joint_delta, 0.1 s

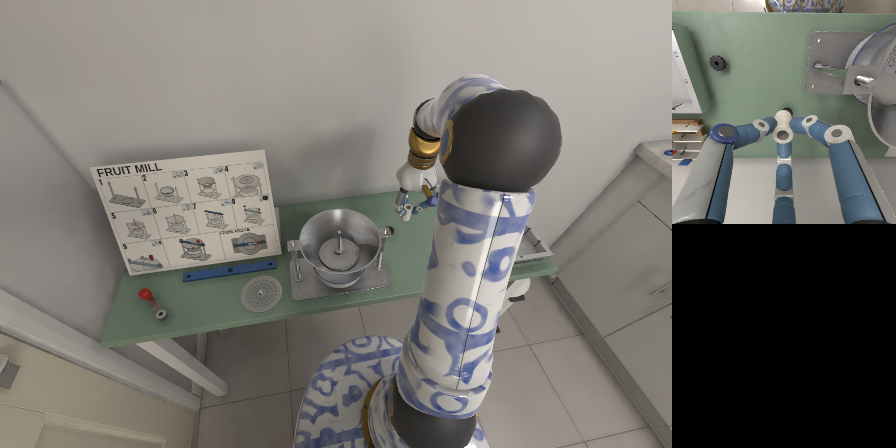R joints 18 22 0 100 1 57 -79, 492 -143 992, 1 1 -100, 51 86 1, 17, tips 0 -17 146, 14 8 146, -14 8 146. Torso joints 528. Base. Head -11 50. Camera 16 136 1548, 63 -12 -77, -19 -98 0

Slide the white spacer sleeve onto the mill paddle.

R458440513513494552557486t500515492i482488489m518488489 B500500500
